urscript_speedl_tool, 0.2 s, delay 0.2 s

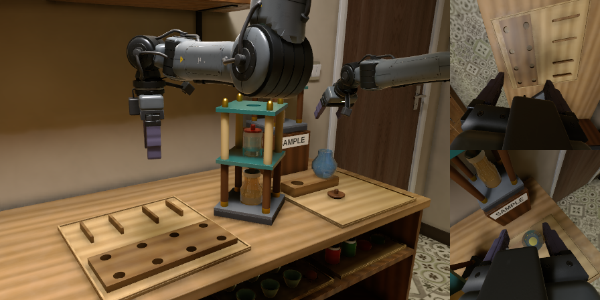R 363 219 1258, -14 71 69, 99 4 17, 72. L -163 218 795, 0 100 0, -27 0 96, 85. Base. Camera 1292, 0 27 96, 100 -1 0

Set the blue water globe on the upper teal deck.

speedl(in_tool([-0.121, 0.007, 0.124, -0.18, -0.11, 0.10]), a=5) # right
rq_move(60) # right
speedl(in_tool([0.000, 0.000, 0.000, 0.00, 0.00, 0.00]), a=5) # left
rq_move(25) # left
set_base([0.000, 0.000, 0.00])
